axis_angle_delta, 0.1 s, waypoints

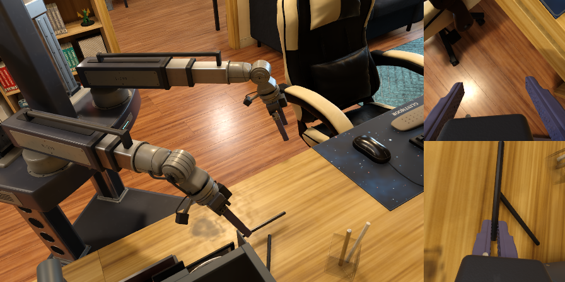R 653 -230 42, 60 -3 -80, 64 -59 49, 7. L 689 227 9, 34 3 -94, 17 -99 3, 80. Camera 793 -670 721, -31 71 -64, 95 30 -12

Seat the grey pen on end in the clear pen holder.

right position: 2.5 -1.0 1.8; rotation: -0.99 -0.10 -0.04 19.1; gripper: 0.0
left position: -0.1 0.0 0.0; rotation: -0.34 -0.86 0.38 0.1
